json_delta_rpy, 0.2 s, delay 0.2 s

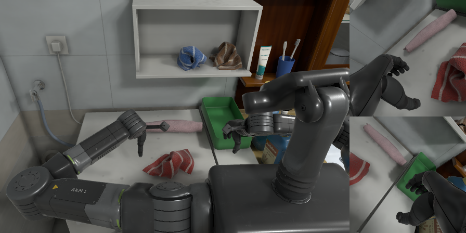R 441 -29 133, 10 2 -100, 98 19 10, 60, tips 15 9 124, 21 84 125, 4 85 125, -13 84 122, -27 86 110. L 452 311 122, 8 0 -100, -100 1 -8, 74, tips 15 -2 125, 21 -90 125, 4 -91 125, -12 -91 122, -28 -91 108. Base. Camera -301 249 786, 81 -7 -58, -6 -100 3

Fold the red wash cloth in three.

{"right": {"grip": 0.62}, "left": {"position": {"x": -2.8, "y": -2.7, "z": -7.0}, "rotation": {"roll": -0.3, "pitch": 0.1, "yaw": -4.5}, "grip": 0.41, "thumb": {"thumb_x": 0.0, "thumb_y": -6.2, "thumb_z": 0.1}, "index": {"index_x": 0.0, "index_y": 8.3, "index_z": 0.0}, "middle": {"middle_x": 0.0, "middle_y": 8.5, "middle_z": 0.0}, "ring": {"ring_x": 0.0, "ring_y": 8.5, "ring_z": 0.0}, "little": {"little_x": 0.0, "little_y": 7.3, "little_z": 0.4}}}
